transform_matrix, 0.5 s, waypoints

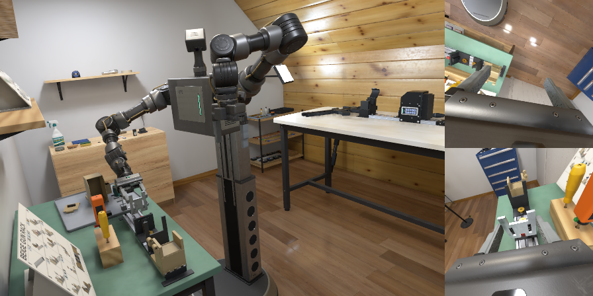R 504 60 1014, 15 90 -41, 99 -16 0, 67. L 353 514 1282, 0 0 -100, 0 100 0, 110. Base. Camera 990 1220 1527, -62 -74 -27, -74 66 -9
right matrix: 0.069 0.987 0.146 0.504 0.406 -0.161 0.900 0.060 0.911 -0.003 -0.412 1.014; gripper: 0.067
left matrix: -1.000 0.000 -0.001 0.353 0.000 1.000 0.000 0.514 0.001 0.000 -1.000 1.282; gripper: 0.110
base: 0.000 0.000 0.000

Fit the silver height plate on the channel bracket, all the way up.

right matrix: 0.067 0.986 0.149 0.509 0.405 -0.164 0.900 0.095 0.912 0.000 -0.410 1.008; gripper: 0.058
left matrix: -1.000 0.000 0.000 0.352 0.000 1.000 0.000 0.513 0.000 0.000 -1.000 1.282
base: 0.000 0.000 -0.001
